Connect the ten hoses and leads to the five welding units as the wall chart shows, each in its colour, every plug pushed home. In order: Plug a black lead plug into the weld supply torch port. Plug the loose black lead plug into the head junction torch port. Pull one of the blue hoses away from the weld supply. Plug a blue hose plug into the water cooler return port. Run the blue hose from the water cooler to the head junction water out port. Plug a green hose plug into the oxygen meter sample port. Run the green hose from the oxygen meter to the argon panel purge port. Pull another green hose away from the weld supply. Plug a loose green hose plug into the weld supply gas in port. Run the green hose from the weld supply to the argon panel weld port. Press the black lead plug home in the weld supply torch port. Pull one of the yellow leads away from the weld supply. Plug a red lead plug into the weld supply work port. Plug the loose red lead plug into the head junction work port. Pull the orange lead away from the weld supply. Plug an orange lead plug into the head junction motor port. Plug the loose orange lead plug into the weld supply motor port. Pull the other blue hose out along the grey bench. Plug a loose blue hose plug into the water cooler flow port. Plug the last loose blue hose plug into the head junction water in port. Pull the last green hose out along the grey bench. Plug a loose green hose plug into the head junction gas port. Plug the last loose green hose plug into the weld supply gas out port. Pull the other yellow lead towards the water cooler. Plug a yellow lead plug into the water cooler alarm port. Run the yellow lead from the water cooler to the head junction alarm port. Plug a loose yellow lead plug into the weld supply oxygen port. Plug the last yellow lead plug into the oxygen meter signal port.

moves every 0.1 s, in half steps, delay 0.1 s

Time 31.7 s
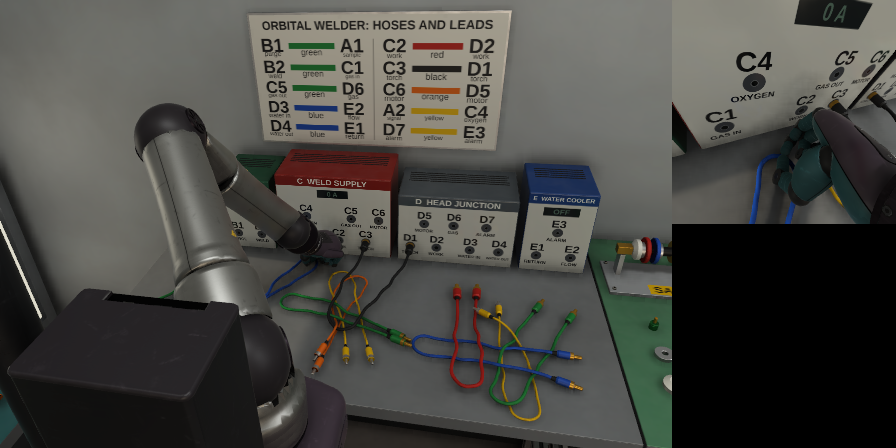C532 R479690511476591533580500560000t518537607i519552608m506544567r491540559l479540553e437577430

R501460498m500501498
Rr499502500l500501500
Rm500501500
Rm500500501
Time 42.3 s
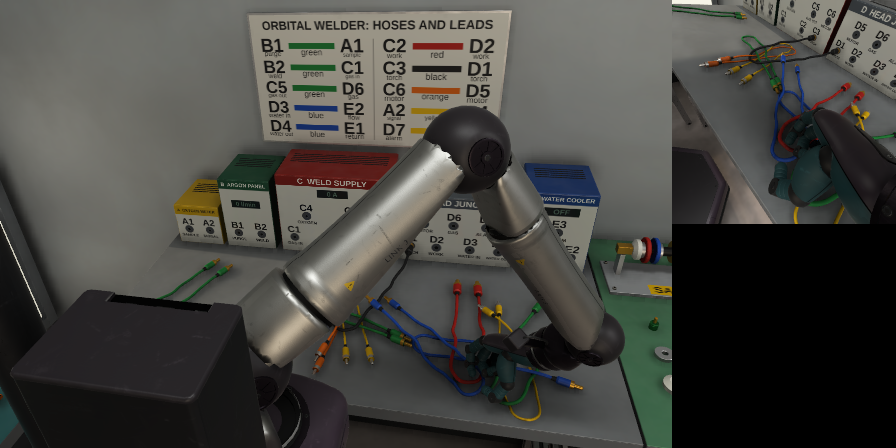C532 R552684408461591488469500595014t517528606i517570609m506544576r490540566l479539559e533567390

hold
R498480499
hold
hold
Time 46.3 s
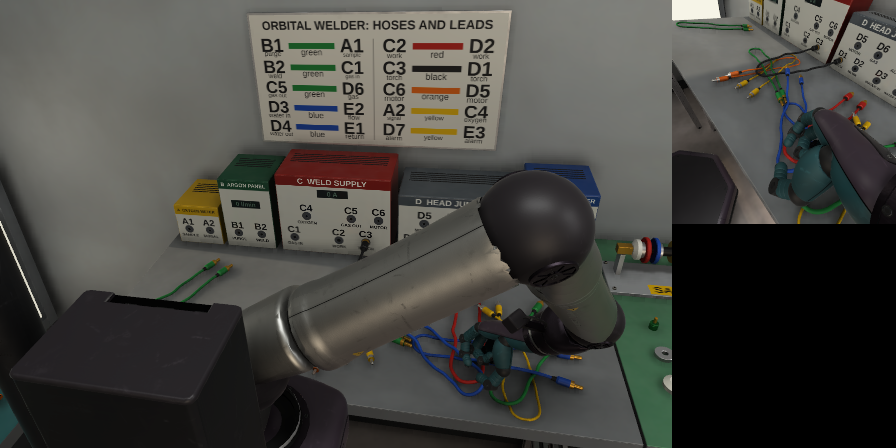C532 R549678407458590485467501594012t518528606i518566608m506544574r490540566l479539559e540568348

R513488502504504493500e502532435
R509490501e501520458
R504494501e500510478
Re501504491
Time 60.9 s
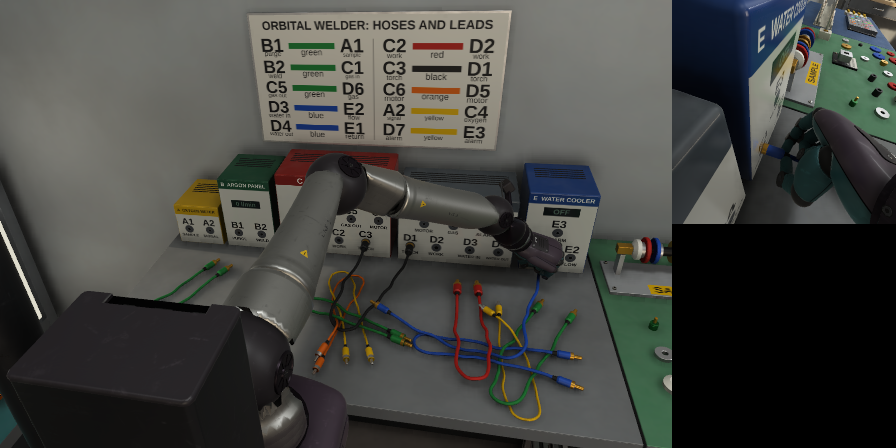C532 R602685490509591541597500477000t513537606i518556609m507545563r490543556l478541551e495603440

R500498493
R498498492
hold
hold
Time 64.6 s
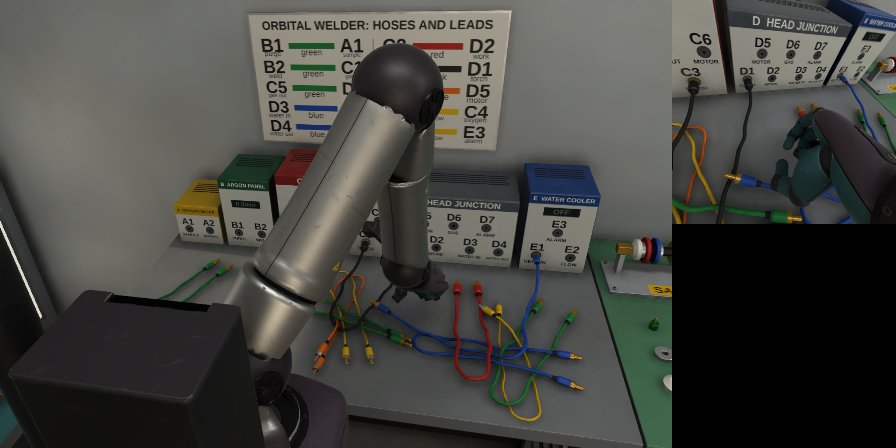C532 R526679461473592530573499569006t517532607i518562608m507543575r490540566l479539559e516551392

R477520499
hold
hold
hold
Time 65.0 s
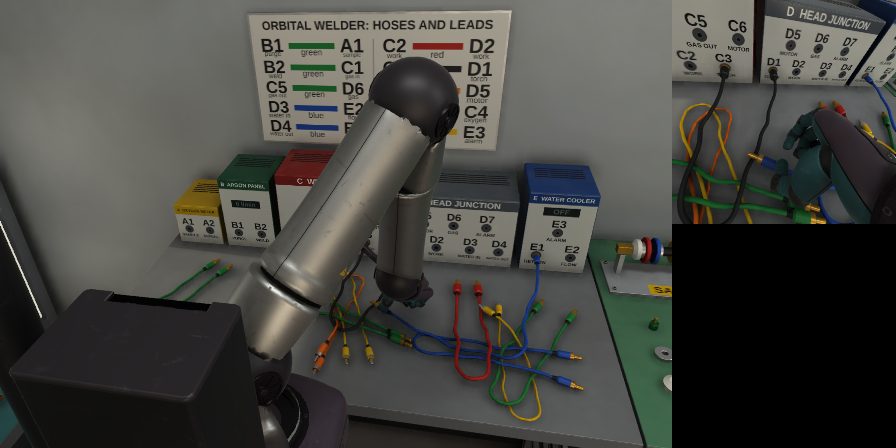C532 R520683461470591527566500575006t517532607i518562608m507543575r490540566l479539559e519555394

R501500498
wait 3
R501500498
hold
hold
R498514499500498500500
R498528499
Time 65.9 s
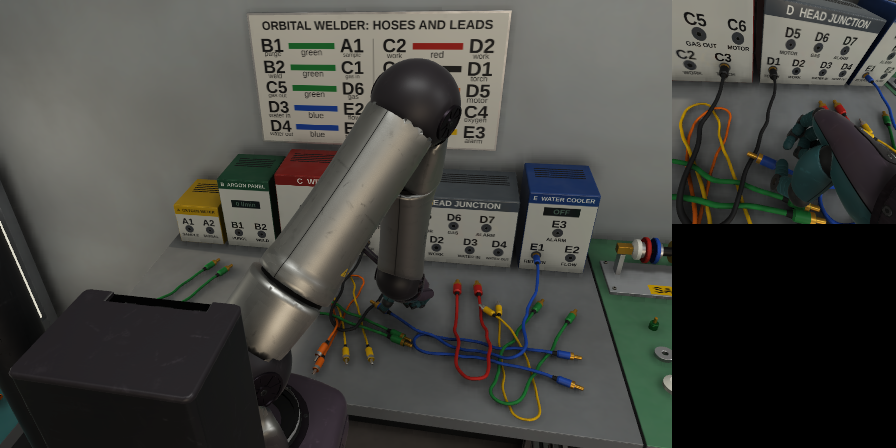C532 R520683461469591527566500575006t517532607i518562608m507543575r490540566l479539559e520555394

R496542499
R497548498
R497548498
R497540498
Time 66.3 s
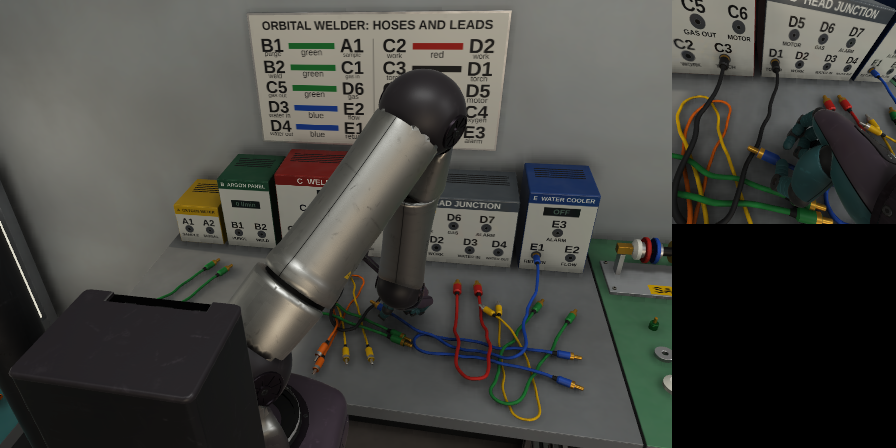C532 R520689461469591527565500576006t517532607i518562608m507543575r490540566l479539559e523560397

R498528499
hold
R499506497m499500500
Rt500504500i501495500
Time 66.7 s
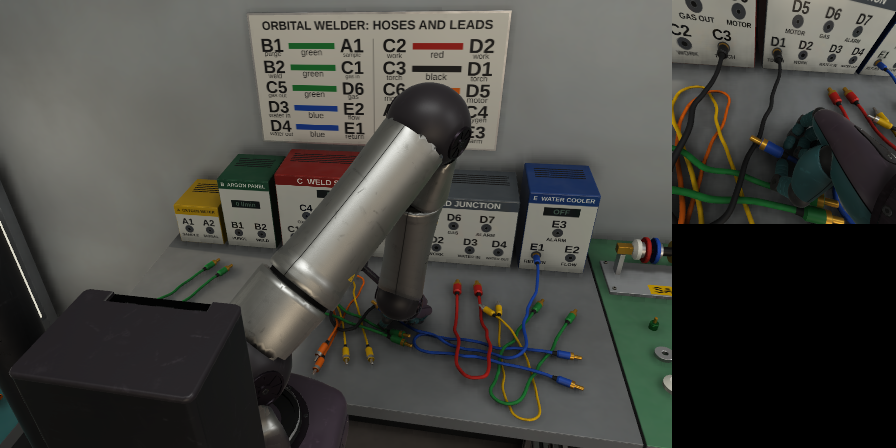C532 R519694461469591527565500576006t518532607i518562608m507543575r490540566l479539559e525564400

Rt500505500
Ri500495500
Ri500495500
Rt499499499i500495500
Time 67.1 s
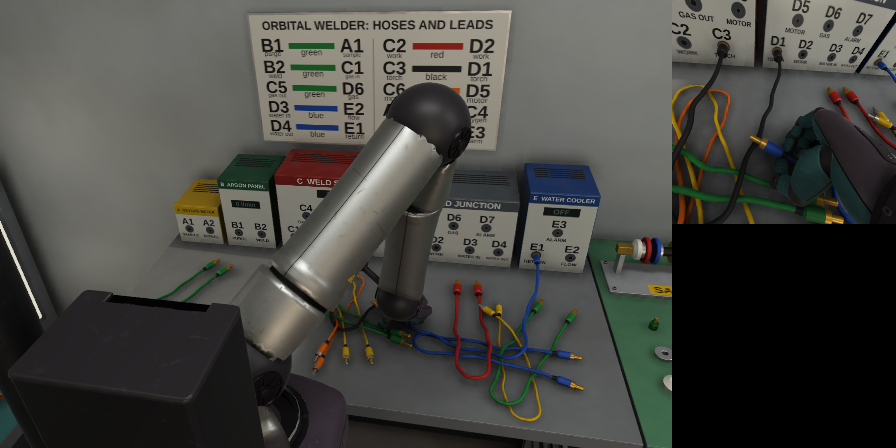C532 R519694461469591526565500576002t519533607i519557608m506543574r490540566l479539559e525564400

Ri501495500
Ri501495499
Ri501495499
Ri500498499
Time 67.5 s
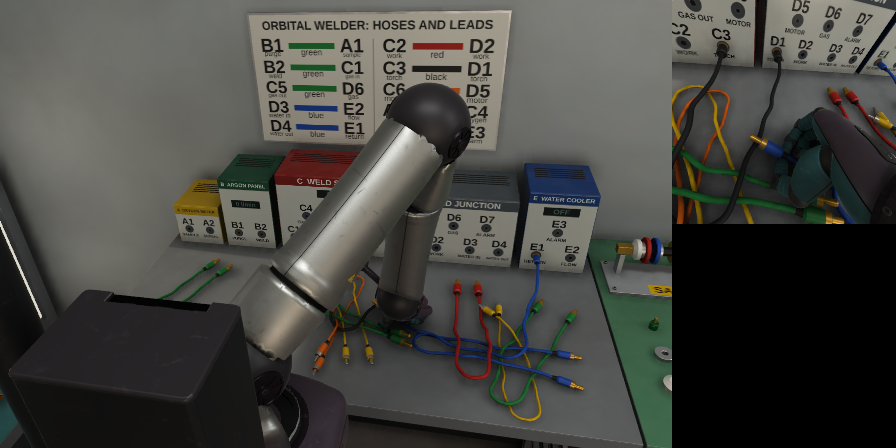C532 R520694461469591526565500576000t518532606i519552608m506543574r490540566l479539559e525564400

Rt499503499i500498499m500500499
Rt500506498i501496497m501500497r500500497l500500498
Ri501496498l501500497
Rt500505498m500500497r500500497
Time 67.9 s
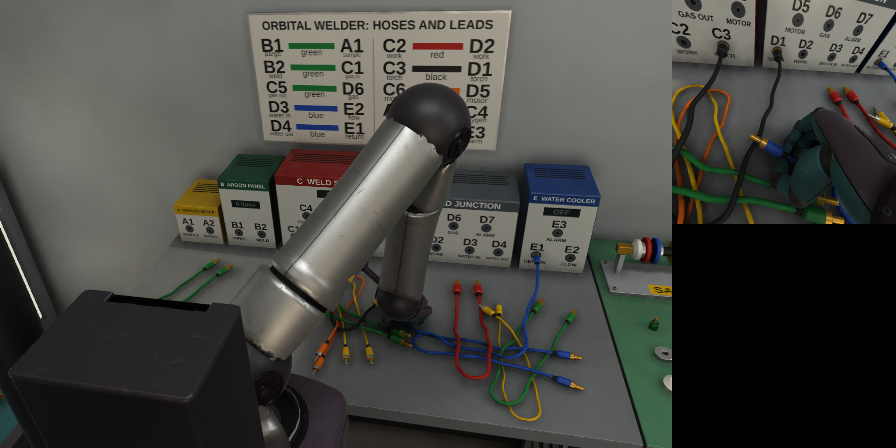C532 R519694461469591526565500576000t518534606i520549607m506543573r490540565l479539559e525564400

R498498499t499505499i500497499m500500497r500500497l501501497
R501494498t499506499i500497498m500500497r500500497
R513488487m500500497r500500497l500500498
R526484474m500500497r500500497l500500498
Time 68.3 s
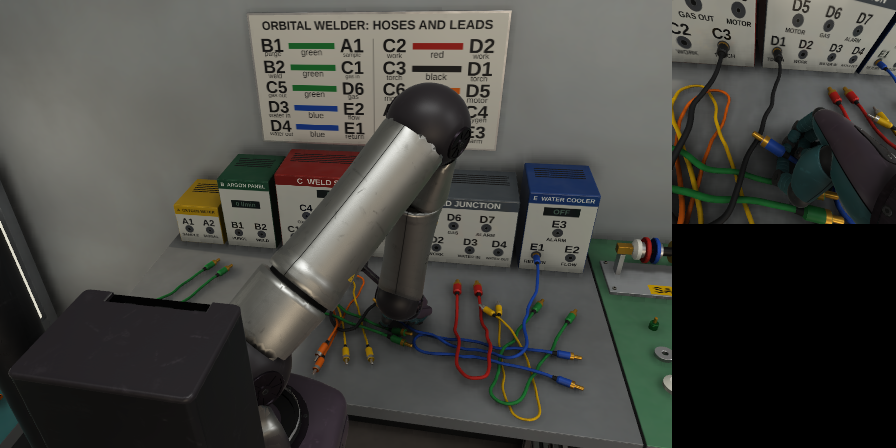C532 R519694461469591526565500576000t518537605i520547606m506544569r490540561l479540555e525564400

R529470471i501496497m500500497l500500498
R520464480m500500497r500501498l500501498
Rm500500497
R503486495m500501498r499501499l500501499
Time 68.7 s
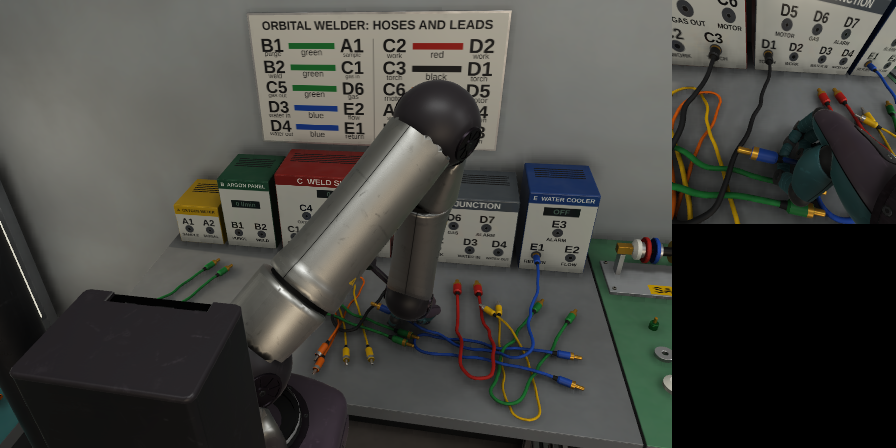C532 R523690458469591527565500576000t518537606i520548607m507544565r490541558l479540553e526561394

Rm500501498r499501499l500501499
hold
Rr500501499l500501499
Rr500502499
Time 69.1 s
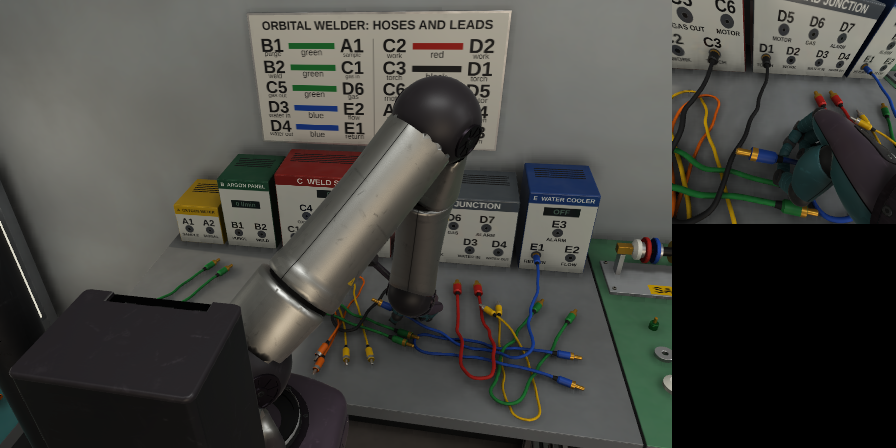C532 R524689457469591527565500576000t518537606i520548607m507545563r490542557l478541551e526560392

Rr500501499
R502486497500502500500t500502499i500499499m500500502r500500502l500499501
R504472493500504500500t500498500i499508500m500500504r500497504l501498505
R508466488500506500500t500494502i498514501m500497508r500498508
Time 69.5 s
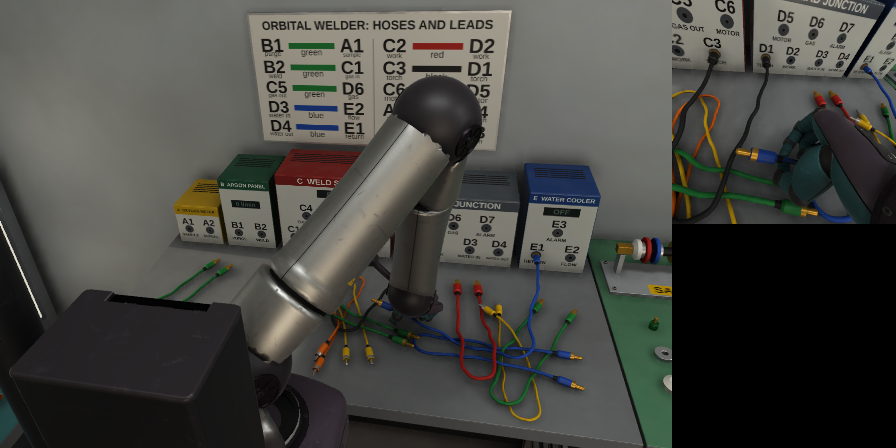C532 R524688457469591527565500576000t517537606i520548607m507545563r490543556l478542551e526560392

R511470483t500494502i498513501m500499508r500499505l501498506
R512480486t500496500i499507501l500499504
Rm499501503r500500502l500500503
Rm499500502r500500502
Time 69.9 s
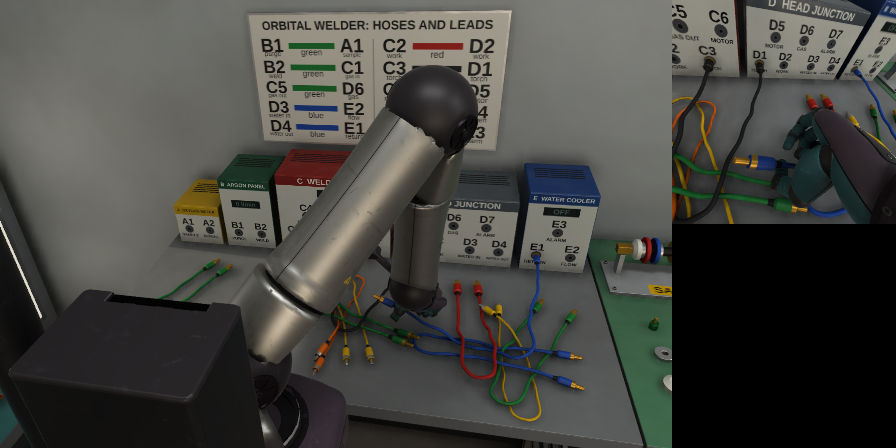C532 R526684455470591527567500574006t517531607i518562608m507543572r490541563l479539558e524556388

Rr500500502
Rm500500501r500500502
hold
hold
hold
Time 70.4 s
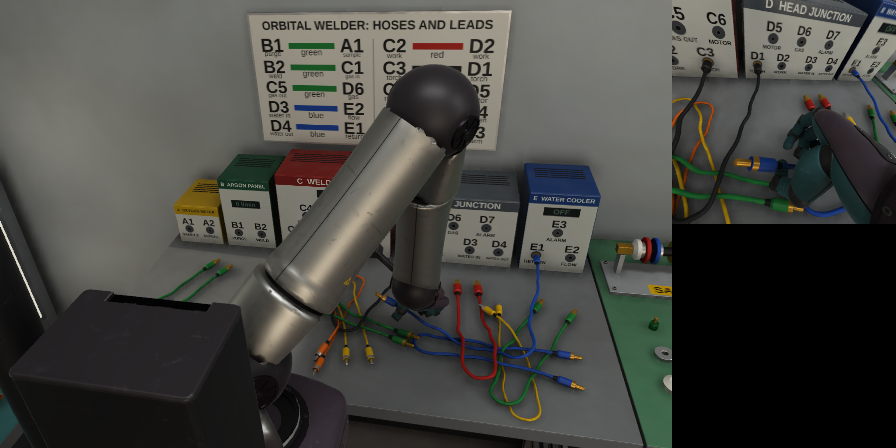C532 R526683455470591527567500574007t517531606i518563608m506543574r490540566l478539559e524555387

R498498499
R497498498
hold
hold
R498498499
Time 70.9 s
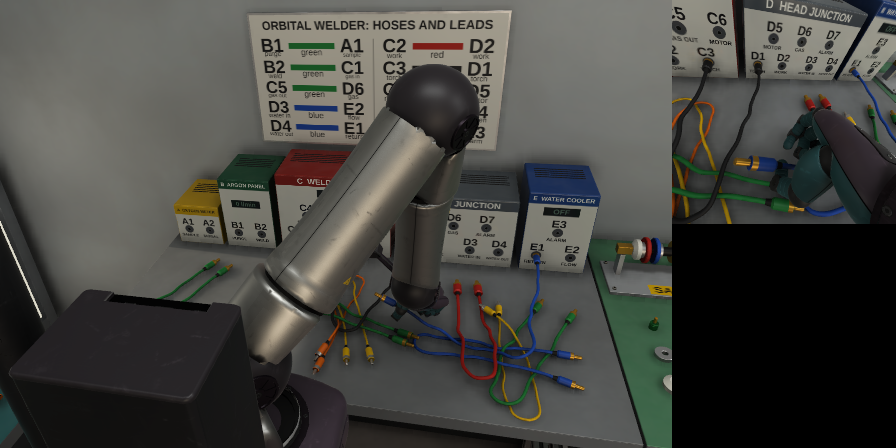C532 R526683455470591527567500574007t517531606i518563608m506543574r490540566l478539559e524555387

hold
hold
hold
R501490496502494504500t500501500
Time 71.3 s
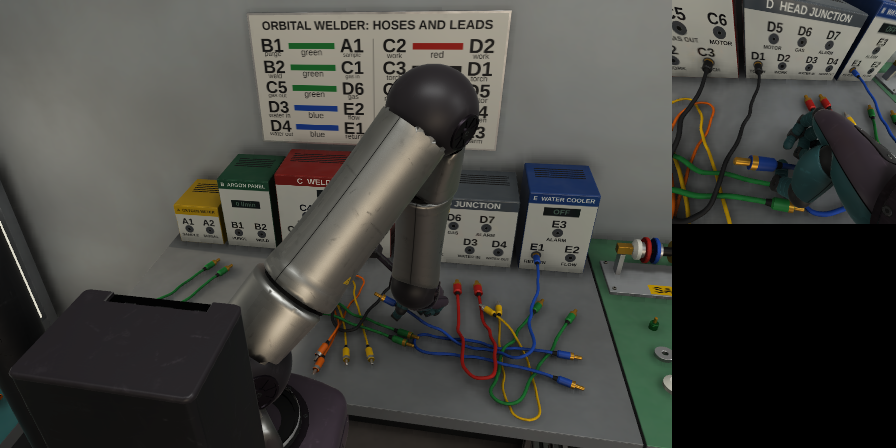C532 R526683455470591527567500574007t517531606i518563608m506543574r490540566l478539559e523555387

R503484492506486509500
R506478487508480513500e560526401
R506478487509478515500
R504478486509476515500
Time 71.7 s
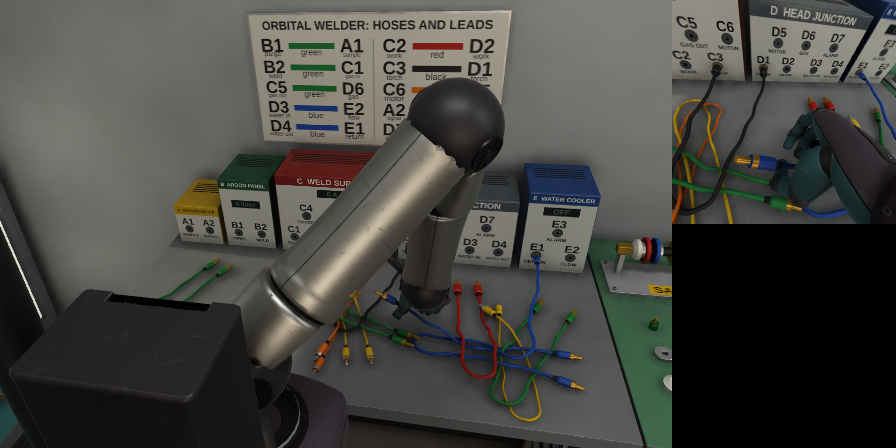C532 R526681454463589527561501579006t518532606i518563608m506543574r490540566l479539559e528557380

R502480487508476517500
R510476488510478514500e602688275
R522468488511482512500e579732277
R527462489512482510500e544726316
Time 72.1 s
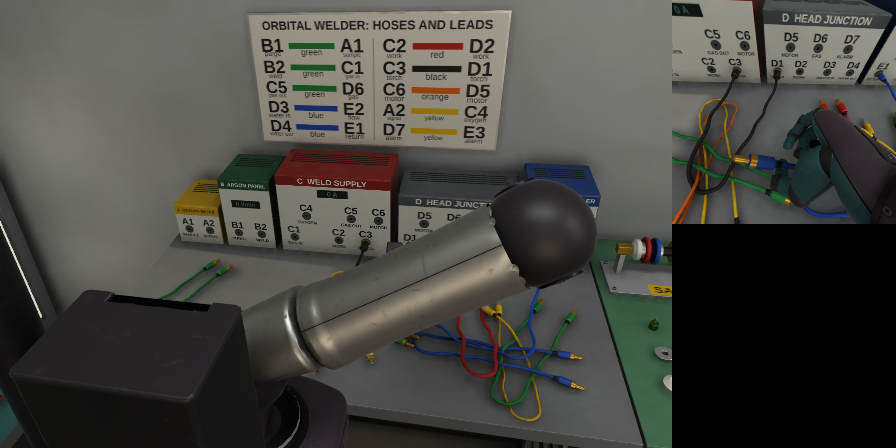C532 R525679452452584524550504587006t518532606i518563608m506543574r490540566l479539559e544573353

R519464489511480512500e517696372
R512468489511478512500e501656415
R507474490510478514500e495626449
R504476491510480514500
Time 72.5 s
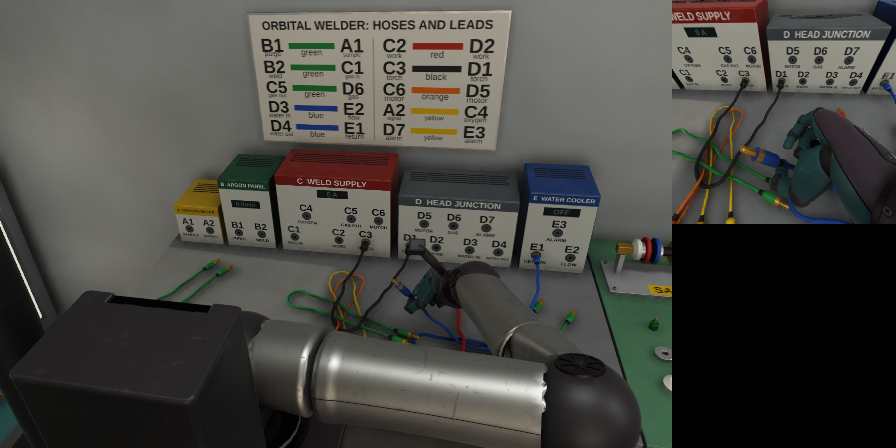C532 R528673451444579524540501592006t518532606i518563608m506543574r490540566l479539559e549605329

hold
R501488496504492505500
hold
hold
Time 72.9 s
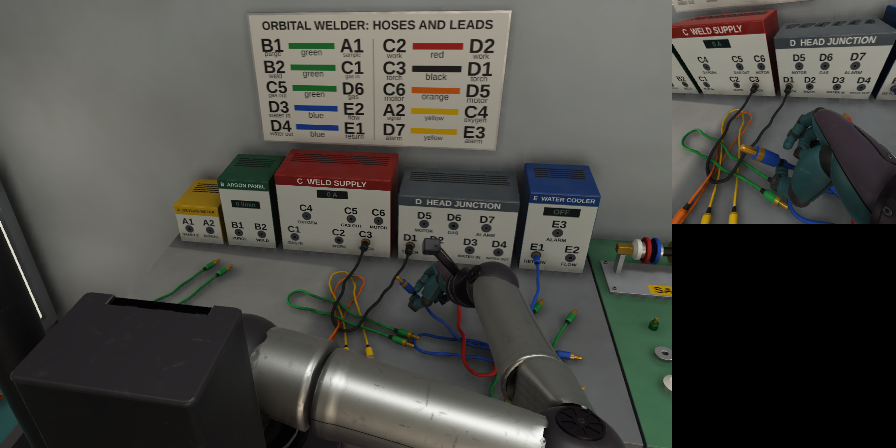C532 R529671449438576522534500594006t518532606i518563608m506543574r490540566l479539559e549617325

hold
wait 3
R497500501
hold
hold
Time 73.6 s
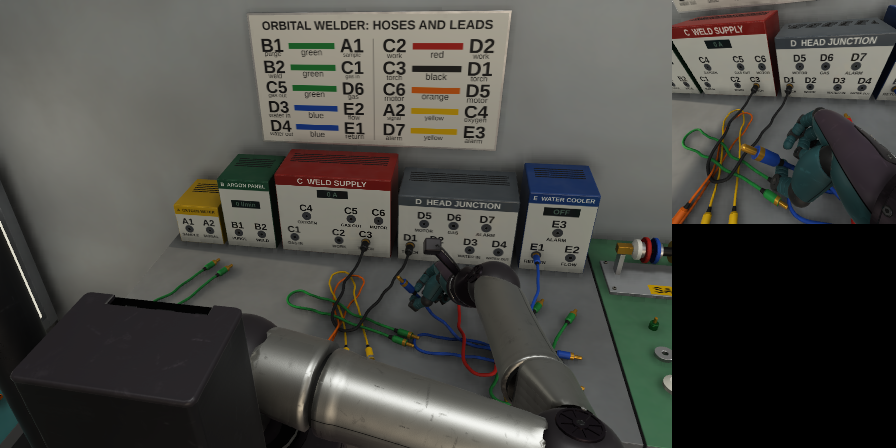C532 R529671449438575522533500594006t518532606i518563608m506543574r490540566l479539559e549618325

hold
R503506514496508492500
R510514528491516485500
R518522543486524474500
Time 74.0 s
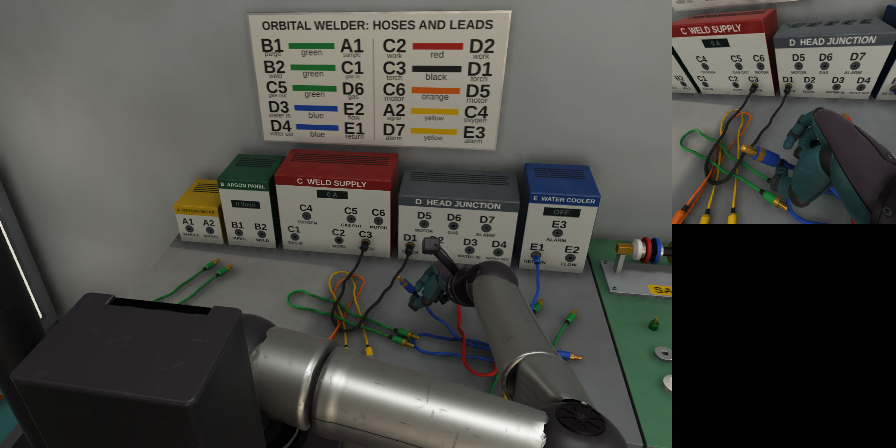C532 R529671451440577522535500594006t518532606i518563608m506543574r490540566l479539559e549617325

R523528553484528470500t500496500i500503500e500314627
R525526557478524471500t499486501i498515500e487320654
R525524557471518479500t497482509i497524513e482366651
R523520546461504494500t498475516i498524517e500460610
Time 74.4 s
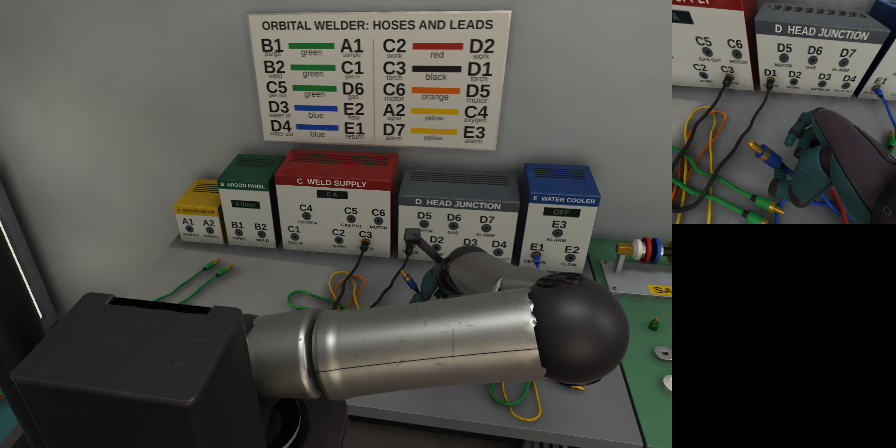C532 R533677459455587520548504588020t517523608i517572609m506543574r490540566l479539559e550592342

R519518534453490510500t500473515e519540577
R510516518449480524500t500482507i500507504e528582564
R499514509448474533500t499496501
R491510496457476529500t499503500
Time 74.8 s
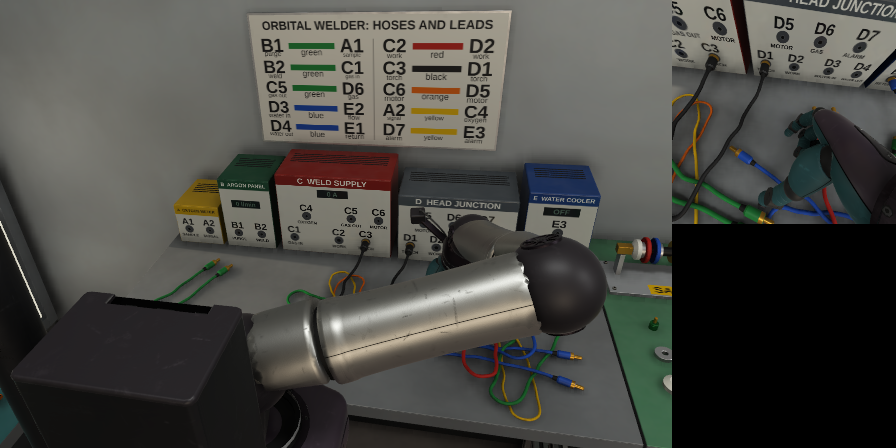C532 R536680463451587496543529585058t516495624i515594625m506543574r490540566l479539559e552592358

R483504486471482522500t499503500i500496499
R479498474489492510500t500508498i500488488
R478490469504500498500t500511491i501486483
R483480472523512484500t500513485i501489485
